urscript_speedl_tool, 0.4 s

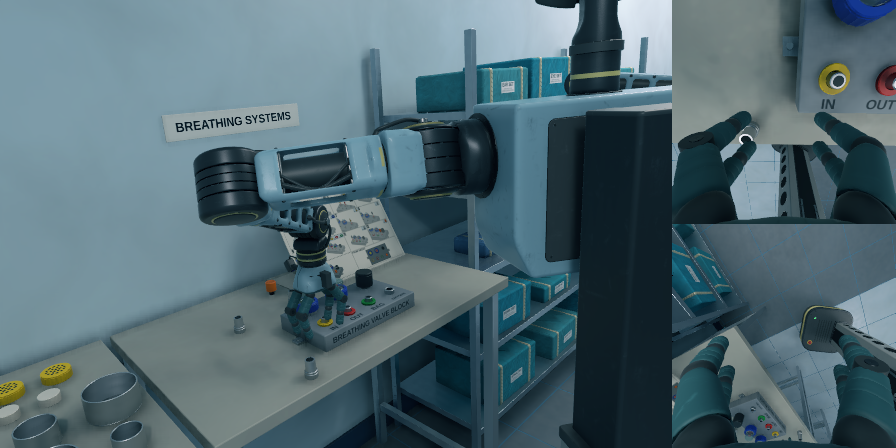R 547 231 1084, 0 100 0, 26 0 -97, 112, tips 19 -66 131, 19 66 131, -19 66 131, -19 -66 131. L -76 443 892, 0 100 0, 75 0 66, 65, tips 19 39 131, 19 -42 131, -19 -40 131, -19 41 131. Base. Camera 525, -2 25 97, 100 9 0

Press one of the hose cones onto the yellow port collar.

speedl(in_tool([0.000, 0.000, 0.000, 0.00, 0.00, 0.00]), a=5) # right
rq_move(0) # right
set_thumb([0.000, 0.000, 0.000]) # right
set_index([0.000, 0.000, 0.000]) # right
set_middle([0.000, 0.000, 0.000]) # right
set_ring([0.000, 0.000, 0.000]) # right
speedl(in_tool([-0.095, -0.101, 0.017, 0.00, 0.01, 0.02]), a=5) # left
rq_move(169) # left
set_thumb([0.000, -0.016, 0.001]) # left
set_index([0.000, 0.024, 0.000]) # left
set_middle([0.000, 0.015, 0.001]) # left
set_ring([0.000, -0.016, 0.001]) # left
set_base([0.000, 0.000, 0.000])
